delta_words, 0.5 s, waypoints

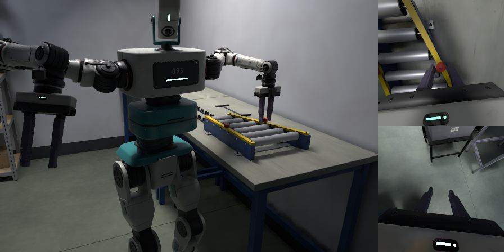R -353 306 624, -6 91 -42, -100 -7 -2, 52. L 390 425 1398, 0 100 0, 88 0 47, 40. Base. Camera 523, 0 32 95, 100 -1 0

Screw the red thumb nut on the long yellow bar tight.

R right 0 L right 0 cw 7 close 22 B500500500
